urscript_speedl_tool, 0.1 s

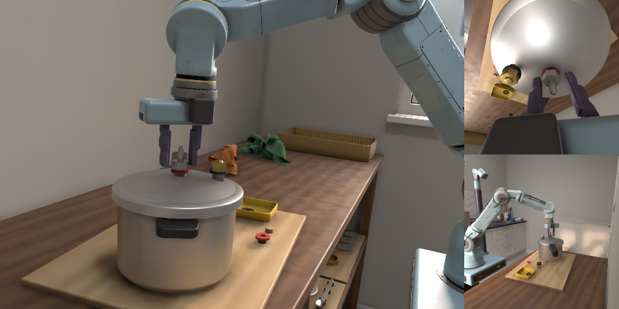R -54 143 625, -1 100 0, -89 -1 -45, 34. Camera 335, 2 21 98, 100 -8 0

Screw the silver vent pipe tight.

speedl(in_tool([-0.013, 0.024, 0.004, 0.01, 0.00, -1.20]), a=5)
rq_move(134)
